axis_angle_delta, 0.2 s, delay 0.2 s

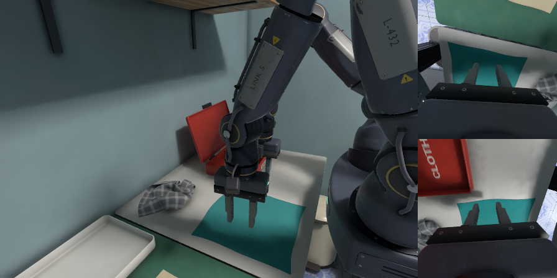R 380 -12 74, 0 -2 -100, -100 -2 0, 39. L 349 226 85, 0 -1 -100, 99 11 0, 40. Base. Camera 190 631 451, 47 -81 -36, -87 -49 -4

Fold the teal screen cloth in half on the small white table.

right position: -2.4 4.3 -0.3; rotation: 1.00 0.03 0.07 1.1
left position: 0.2 -0.9 -1.3; rotation: 0.01 -0.06 -1.00 4.6
base: 0.0 0.0 0.0
